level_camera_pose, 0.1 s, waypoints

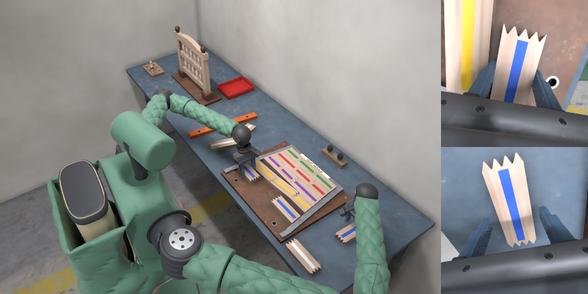R 486 1283 863, 0 100 0, -49 0 87, 73. L 66 1286 1197, 14 97 -22, -85 0 -53, 54. Camera 2068, -4 68 73, 100 6 0
R622821466500600500451500587073 L516822549514597478415500447054

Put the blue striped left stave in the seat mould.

R621828466500600500450500587041 L518823551514597478415500447084
